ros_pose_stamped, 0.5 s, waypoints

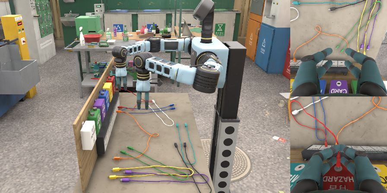R 536 -5 1069, -3 0 -100, -2 100 0, 0, tips 19 -2 129, 19 7 132, -19 10 131, -19 -11 130. L 397 331 1116, 2 0 -100, 0 100 0, 30, tips 19 23 131, 19 -23 131, -19 -24 131, -19 23 131. Base. Camera 346 1466 1657, 3 -91 -40, -100 -3 -1
right_pose: {position: {x: 0.5360, y: -0.0047, z: 1.0693}, orientation: {x: 0.012, y: -1.000, z: -0.001, w: 0.016}}
right_gripper: {position: 0.0000}
right_thumb: {thumb_x: 0.0186, thumb_y: -0.0016, thumb_z: 0.1295}
right_index: {index_x: 0.0186, index_y: 0.0066, index_z: 0.1317}
right_middle: {middle_x: -0.0186, middle_y: 0.0103, middle_z: 0.1306}
right_ring: {ring_x: -0.0186, ring_y: -0.0113, ring_z: 0.1302}
left_pose: {position: {x: 0.3974, y: 0.3310, z: 1.1157}, orientation: {x: -0.001, y: 1.000, z: -0.002, w: 0.011}}
left_gripper: {position: 0.0299}
left_thumb: {thumb_x: 0.0186, thumb_y: 0.0234, thumb_z: 0.1309}
left_index: {index_x: 0.0186, index_y: -0.0227, index_z: 0.1310}
left_middle: {middle_x: -0.0186, middle_y: -0.0237, middle_z: 0.1312}
left_ring: {ring_x: -0.0186, ring_y: 0.0235, ring_z: 0.1311}
base: {forward: 0.0000, left: 0.0000, turn_left: 0.000}

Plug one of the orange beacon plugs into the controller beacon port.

right_pose: {position: {x: 0.5489, y: -0.0056, z: 1.0677}, orientation: {x: 0.012, y: -1.000, z: -0.001, w: 0.015}}
right_gripper: {position: 0.0005}
right_thumb: {thumb_x: 0.0185, thumb_y: 0.0319, thumb_z: 0.1000}
right_index: {index_x: 0.0186, index_y: -0.0415, index_z: 0.0780}
right_middle: {middle_x: -0.0186, middle_y: -0.0377, middle_z: 0.0818}
right_ring: {ring_x: -0.0186, ring_y: 0.0360, ring_z: 0.0834}
left_pose: {position: {x: 0.3975, y: 0.3306, z: 1.1152}, orientation: {x: 0.000, y: 1.000, z: -0.002, w: 0.011}}
left_gripper: {position: 0.0302}
left_index: {index_x: 0.0186, index_y: -0.0225, index_z: 0.1308}
left_middle: {middle_x: -0.0186, middle_y: -0.0243, middle_z: 0.1315}
left_ring: {ring_x: -0.0186, ring_y: 0.0240, ring_z: 0.1315}
base: {forward: 0.0000, left: 0.0001, turn_left: 0.000}
